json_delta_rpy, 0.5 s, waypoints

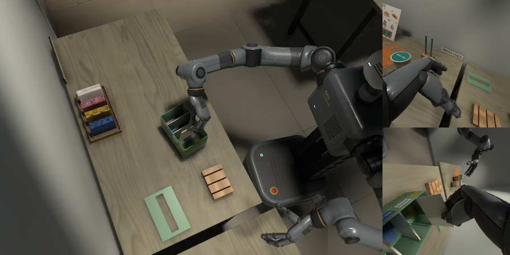R 654 -94 994, 49 31 -81, -50 87 3, 0, tips 17 41 123, 24 56 124, 6 54 125, -13 50 120. L 477 332 1041, 54 -51 -67, -62 -78 9, 96, tips 17 13 122, 29 -106 124, 6 -107 125, -18 -107 121. Base. Camera 847 392 2158, -15 -38 -91, -97 23 6

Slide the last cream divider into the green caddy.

{"right": {"position": {"x": 6.6, "y": 2.6, "z": -36.2}, "rotation": {"roll": -1.3, "pitch": 4.1, "yaw": 0.0}, "thumb": {"thumb_x": 4.0, "thumb_y": 27.8, "thumb_z": -13.6}, "index": {"index_x": -1.0, "index_y": -16.9, "index_z": -7.2}, "middle": {"middle_x": 0.0, "middle_y": -10.1, "middle_z": -5.1}, "ring": {"ring_x": -0.1, "ring_y": -2.8, "ring_z": -1.4}}, "left": {"position": {"x": -0.1, "y": 0.1, "z": 0.1}}}
